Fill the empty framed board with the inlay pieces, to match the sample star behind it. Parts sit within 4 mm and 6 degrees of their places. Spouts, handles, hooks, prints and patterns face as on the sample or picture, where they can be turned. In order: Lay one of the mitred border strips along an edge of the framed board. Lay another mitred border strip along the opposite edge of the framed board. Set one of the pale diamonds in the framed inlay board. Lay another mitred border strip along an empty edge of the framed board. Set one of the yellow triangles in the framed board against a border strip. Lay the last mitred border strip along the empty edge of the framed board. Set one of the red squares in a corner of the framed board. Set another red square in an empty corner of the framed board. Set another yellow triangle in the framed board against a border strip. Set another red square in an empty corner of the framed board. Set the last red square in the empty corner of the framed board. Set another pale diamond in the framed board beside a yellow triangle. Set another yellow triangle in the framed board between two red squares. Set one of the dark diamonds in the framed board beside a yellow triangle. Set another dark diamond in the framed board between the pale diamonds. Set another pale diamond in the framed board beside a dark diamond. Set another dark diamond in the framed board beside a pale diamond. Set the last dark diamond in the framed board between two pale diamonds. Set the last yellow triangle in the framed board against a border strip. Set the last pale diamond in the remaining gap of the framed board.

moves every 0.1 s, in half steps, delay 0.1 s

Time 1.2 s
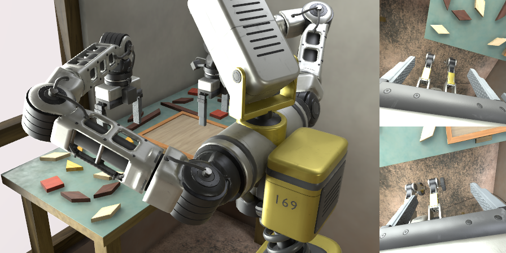C527 R519642546500600500557500582110e589572560 L459629497500600500557500582110e439585428

hold
R500494500 L500494500
R500482500e500482500 L500482500e500482500
R500466500e500464500 L500466500e500464500
R500454500e500454500 L500452500e500454500
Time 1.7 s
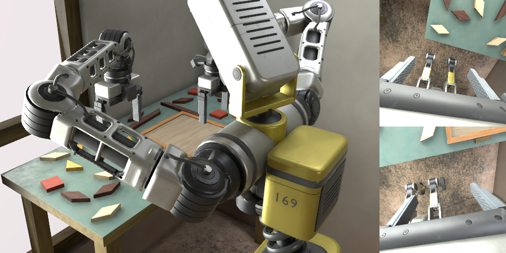C527 R519639546500600500557500582110e589571560 L459626497500600500557500582110e439584428

R500446500e501454499 L500446500e501452501
R500448500e501456499 L500450500e501454501
R500458500e500458500 L500458500e500458500
R500462500e500458500 L500460500e500460500
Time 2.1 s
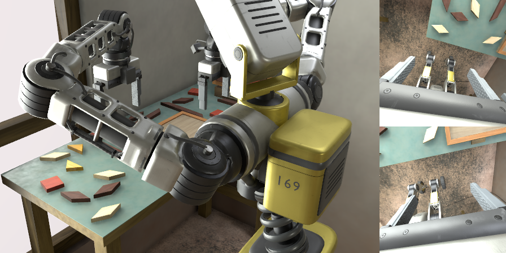C527 R519628546500600500557500582110e589561560 L459616497500600500557500582110e440573428

R500462500e499460501 L500462500e500460500
R500472500e497462503 L500472500e497464500
hold
L500500500
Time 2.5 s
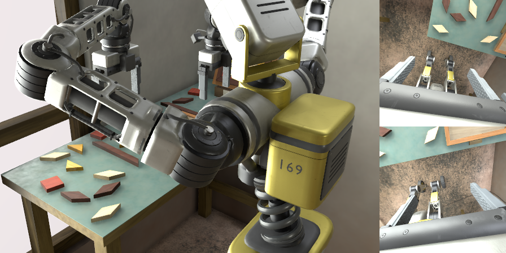C527 R519622546500600500557500582110e589553560 L459609497500600500557500582110e439565428

R500500500
hold
hold
B499500499
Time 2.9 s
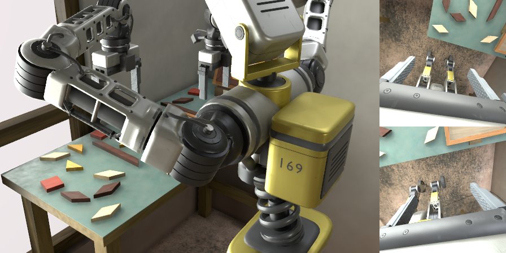C527 R519622546500600500557500582110e589552560 L459609497500600500557500582110e439565428

B495500492
B488500480
B480501466
R506498500 B472501454
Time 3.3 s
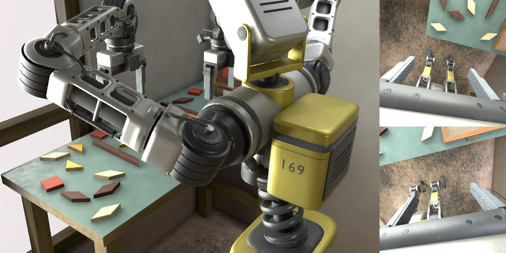C527 R525622545500600500560500580110e593552558 L463609499500600500560500580110e441565430

L503498500 B466502443
B461502435
R501500499 L503500500 B457503429
R501500499 B455503425
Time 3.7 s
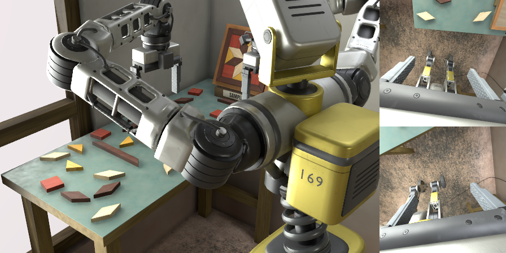C527 R555622538500600500573500568110e621552540 L485609503500600500573500568110e450565439

B455503424
B456503426
B458503430
B462502437
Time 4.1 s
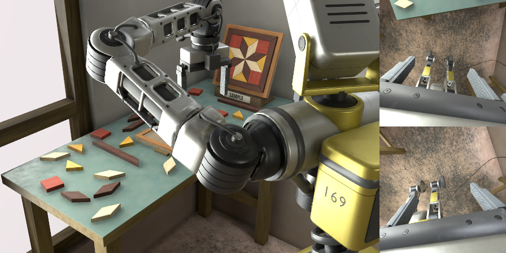C527 R589622521500600500587500550110e655552508 L514609503500600500587500550110e465565448

B468502446
B475501457
B482501470
R496500502 L496500502 B490500483
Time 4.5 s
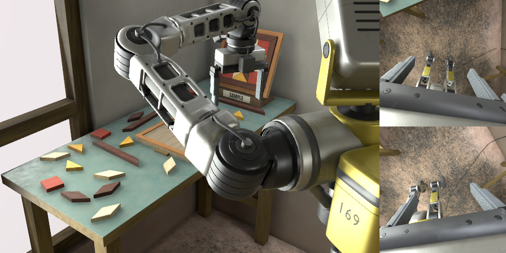C527 R610622505500600500593500536110e674552481 L532609499500600500593500536110e477565453

B498500492
B507500490
B514500479
B521499466
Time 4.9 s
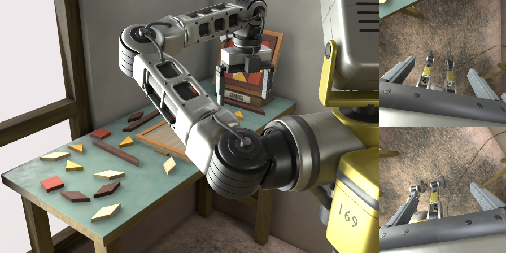C527 R613622504500600500595500532110e677552475 L535609501500600500594500533110e479565455

B528499454
B534498444
B538498436
R501500501 L503500503 B542497430
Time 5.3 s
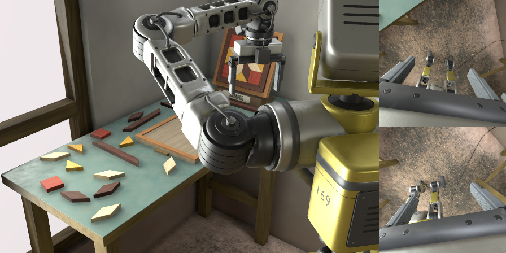C527 R623622511500600500598500518110e682552473 L545609518500600500598500519110e482565479

R503500500 B545497425
B547497422
B546497422
B545496425
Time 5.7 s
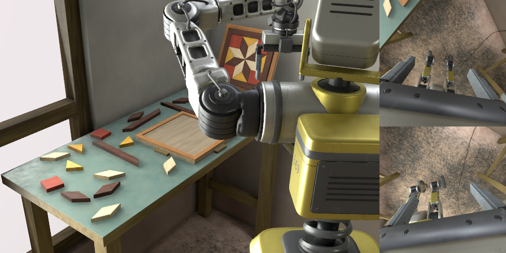C527 R640622517500600500600500496110e689552467 L567609542500600500600500496110e496564517

B543497429
R501500499 B540497434
B535498441
B529498451
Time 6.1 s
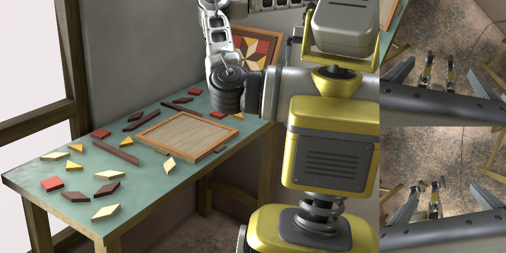C527 R657622520500600500597500475110e695552460 L591609560500600500597500476110e517564550

R499500499 B523499462
L497500497 B516500474
B508500486
R497498500 L496500499 B503500497
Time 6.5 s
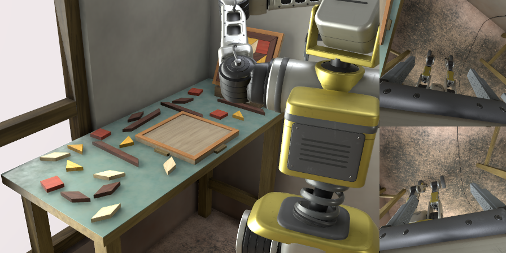C527 R666622520500600500594500465110e697552456 L603609566500600500594500466110e531564567

B503500507
B507500515
B513500523
L500500503 B517501530
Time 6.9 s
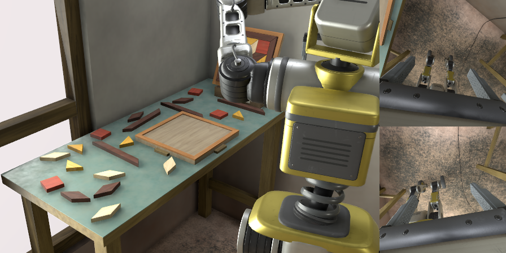C527 R665622524500600500595500468110e698552460 L601609568500600500595500468110e530565568

B521501537
R499500501 B524501544
L499500501 B528501551
B531502557
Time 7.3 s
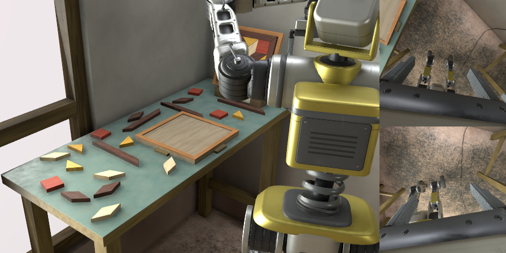C527 R660622543500600500598500479110e700552481 L592609579500600500598500480110e522565570

B534502562
R499500501 B536502567
R499500501 B538502572
B540503576
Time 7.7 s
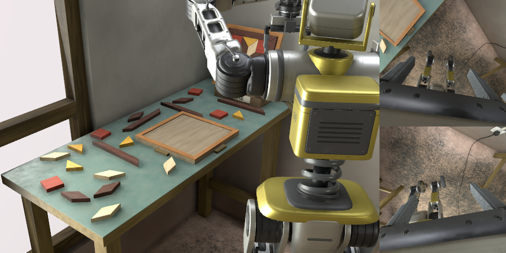C527 R650622567500600500600500496110e700552517 L577609592500600500600500496110e508565572

L497500500 B542503579
B544504581
B545504583
B545504584
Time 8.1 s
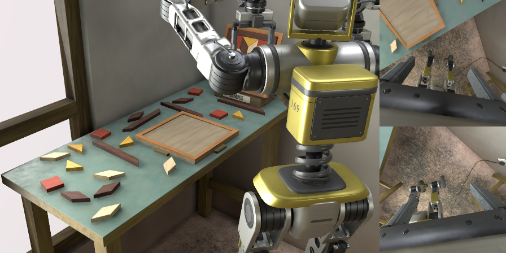C527 R629622599500600500598500519110e689552561 L552609606500600500598500520110e490565570

B545503585
B545503584
B545503583
B544503581
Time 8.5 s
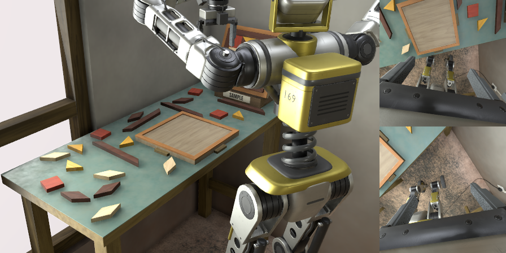C527 R595622629500600500589500546110e666552605 L519609614500600500589500546110e472565563

B542503578
B540503575
B538503571
B536503567
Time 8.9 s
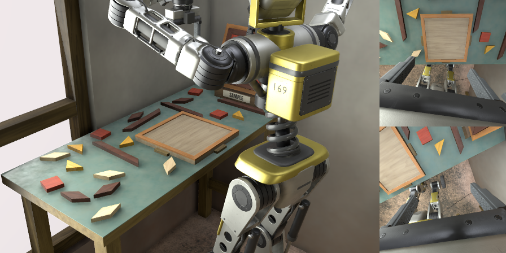C527 R566622645500600500578500563110e636552639 L494609614500600500577500563110e457565553

B533502562
B530501556
B526501549
L501500501 B523501543
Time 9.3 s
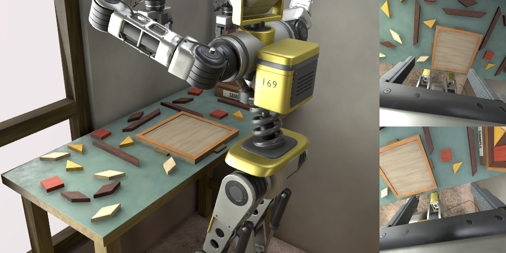C527 R533622654500600500563500578110e606552661 L470609609500600500563500578110e446565543

B519501536
B515500529
R503500500 L503500500 B511500521
B507500513
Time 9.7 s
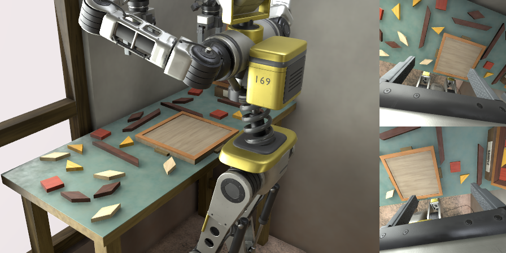C527 R517622655500600500555500584110e587552671 L458609605500600500554500584110e442565536

R503500500 B503500506
hold
hold
hold
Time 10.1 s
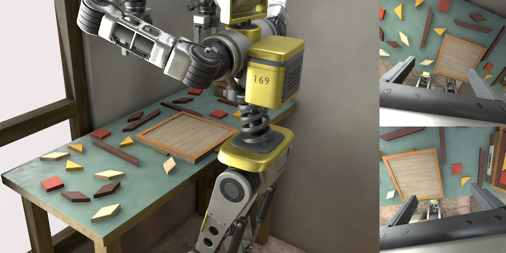C527 R515622655500600500553500585110e583552673 L457609604500600500553500585110e441565534

L499500501
hold
hold
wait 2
R500500503499502501500
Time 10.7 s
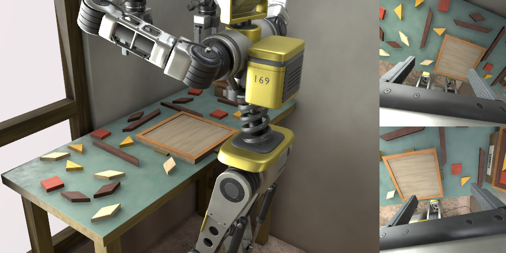C527 R515622655500600500553500585110e583552673 L457609604500600500553500585110e441565534

R499498510497508503500
R499498518497514506500
R500498524496520507500
R500498530495526509500e528516501
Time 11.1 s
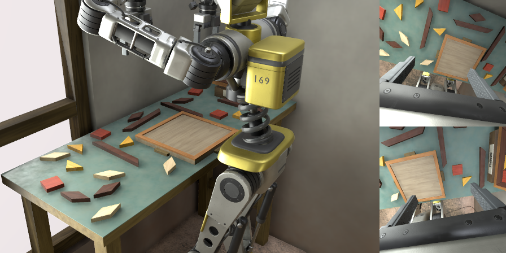C527 R515621658497600498559504580110e586554674 L457609604500600500553500585110e441565534

R500500535493532510500e531520501
R501502541489536512500e537532504
R502504545488540513500e540544507
R502510545485544513500e539550508
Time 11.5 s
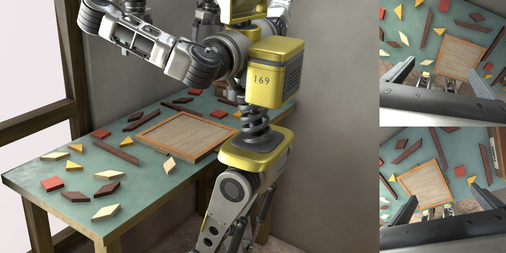C527 R515621665489599494574512566110e592559675 L457609604500600500553500585110e441565534

R501516547481546515500e539556508
R499522545477548514500e534566510
R496530543475548513500e529574510
R490540537471546511500e520580510
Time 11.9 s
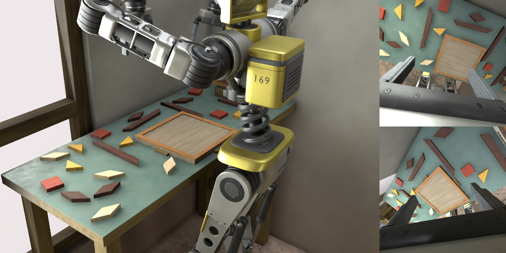C527 R515625676474595485591530530110e601572676 L457609604500600500553500585110e441564534

R483548528469544510500e512586511
R474556517466542507500e497590516
R462562506463540505500e482590514
R452566494462534500500e468592514
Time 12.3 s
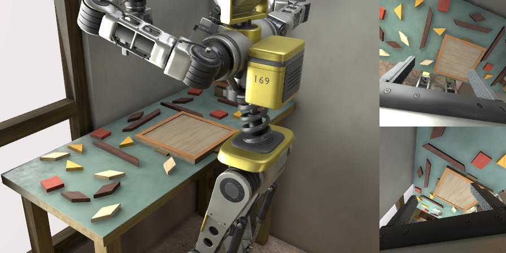C527 R510636681461588473592538491110e603590679 L457609604500600500553500585110e441565534

R440570480463528496500e451588515
R427568464464524495500e438576514
R422566449467518489500e426564514
R419562437470512486500e417556511
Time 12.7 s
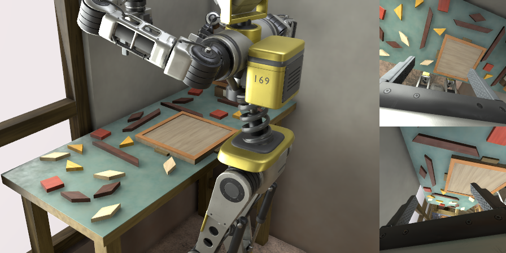C527 R497651675456579458588528463110e593609682 L457609604500600500553500585110e441565534

R417558428474508481500e407548507
R421556420479504478500e401536505
R427550417486502477500e397522501
R431544418493500475500e395508497
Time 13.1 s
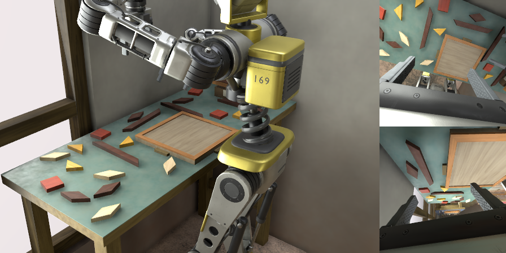C527 R479663659466576445589507455110e573619684 L457609604500600500553500585110e441565534

R438540422500498473500e393496492
R446538429507496474500e397488488
R453534439513496477500e403478485
R461530451519498479500e408468482
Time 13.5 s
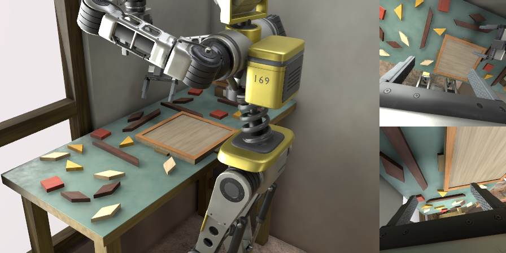C527 R466672643483582446590491457110e550619682 L457609604500600500553500585110e441565534

R464526465523500480500e415464477
R466520478526500483500e421460474
R470516489529500486500e428456472
R473512500531502490500e436456472
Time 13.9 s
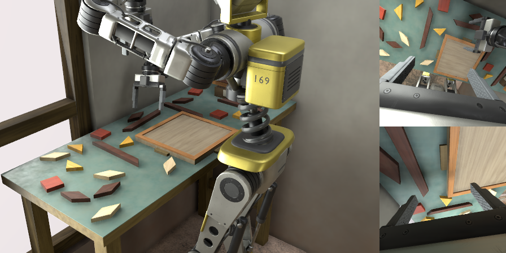C527 R459677636495592461588486455110e531612677 L457609604500600500553500585110e441564534

R475508507529504491500e449456473
R477502514529504494500e455460472
R478498518527502497500e459464474
R480496519524502497500e466468475
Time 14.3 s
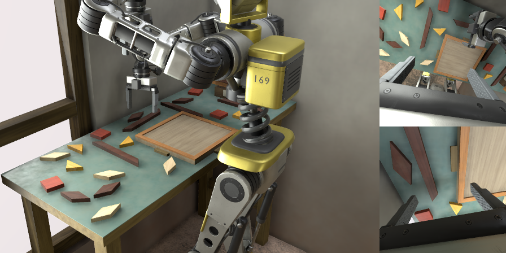C527 R453678638500599483586492450110e519603671 L457609604500600500553500585110e441565534

R481494518520504499500e472470477
R485492516518504501500
R489494515513502501500
R492496509508500500500
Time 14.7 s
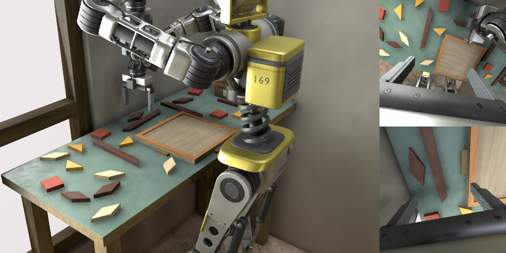C527 R450677641500600496585498448110e513596666 L457609604500600500553500585110e441565534

R496498504
hold
hold
R500522500500500500460 L500510497500500500460
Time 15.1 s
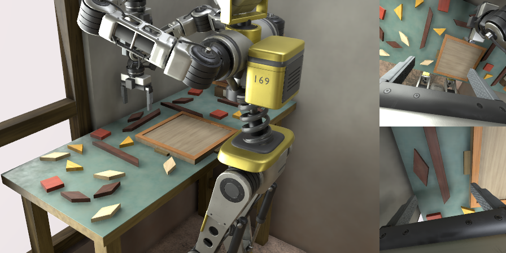C527 R449677643500600500585500448110e512596665 L457609604500600500553500585110e441565534

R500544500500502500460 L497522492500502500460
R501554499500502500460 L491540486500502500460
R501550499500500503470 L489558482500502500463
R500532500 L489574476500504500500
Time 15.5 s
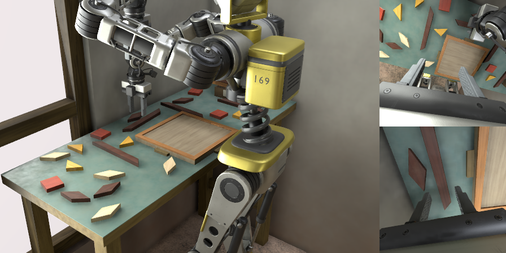C527 R449685643500600500585500447040e512600664 L456615602500600500554500584070e439567533

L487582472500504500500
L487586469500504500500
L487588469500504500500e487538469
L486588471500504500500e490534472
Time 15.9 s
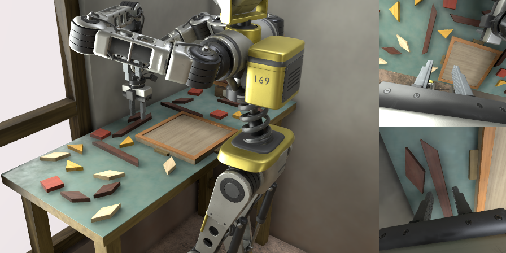C527 R449688643499600500585501447040e511603663 L453633596500600500556500583041e436576527

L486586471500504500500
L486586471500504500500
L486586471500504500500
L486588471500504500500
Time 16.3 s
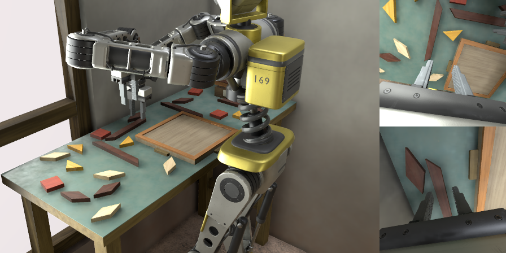C527 R449688643499600500585501447040e511602663 L450652590500600500559500581041e434584521

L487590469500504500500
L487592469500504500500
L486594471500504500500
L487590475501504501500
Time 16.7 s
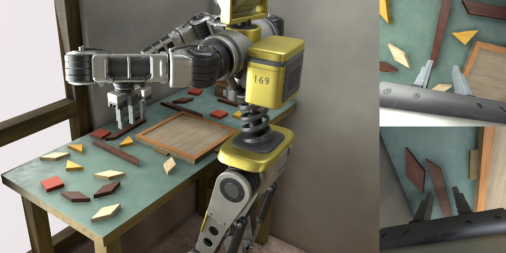C527 R449688643499600500585501447040e511602663 L447672583500600500561500579041e433594516

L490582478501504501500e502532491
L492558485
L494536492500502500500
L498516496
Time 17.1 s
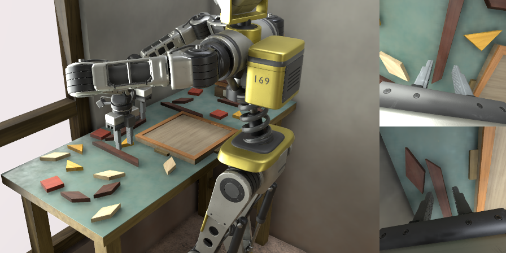C527 R449688643499600500585501447040e511602663 L445687579500600500563500578041e434601514

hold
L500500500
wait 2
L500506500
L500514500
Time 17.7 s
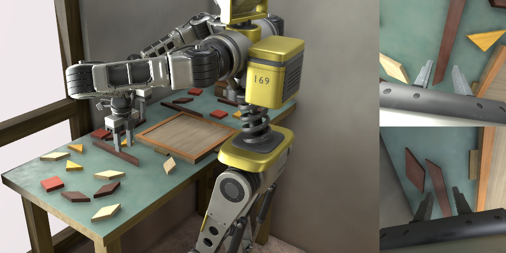C527 R449688643499600500585501447040e511602663 L445688579500600500563500577041e434603514

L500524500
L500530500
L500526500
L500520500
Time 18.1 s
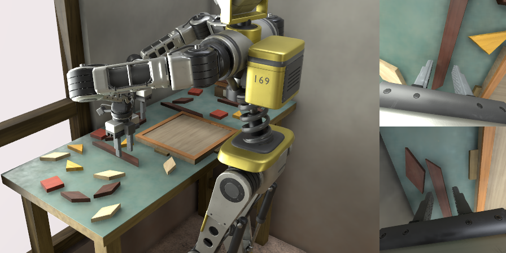C527 R449688643499600500585501447040e511602663 L445694579500600500563500577041e434605515

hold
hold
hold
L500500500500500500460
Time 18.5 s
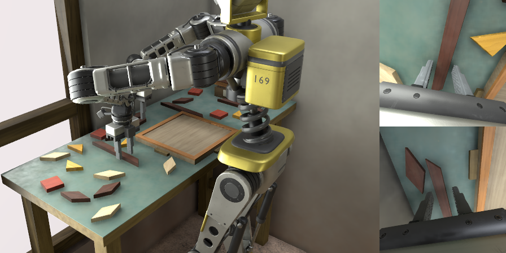C527 R449688643499600500585501447040e511602663 L445695579500600500563500577041e434606516

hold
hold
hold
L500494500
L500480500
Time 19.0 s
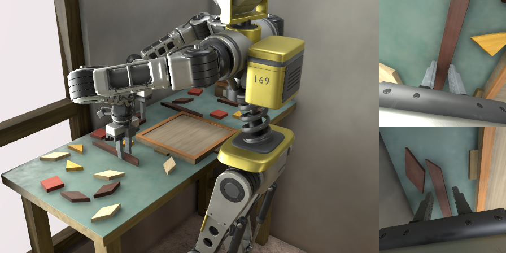C527 R449688643499600500585501447040e511602663 L445695579500600500563500577025e434606516

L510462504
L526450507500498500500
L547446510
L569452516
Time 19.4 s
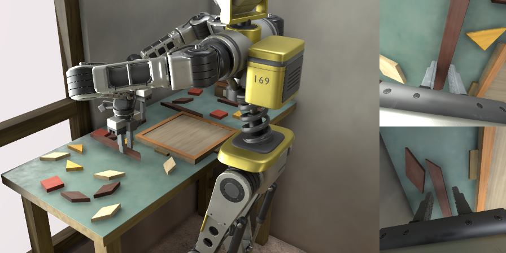C527 R449688643499600500585501447040e511602663 L448688579500600500563500578025e434603515

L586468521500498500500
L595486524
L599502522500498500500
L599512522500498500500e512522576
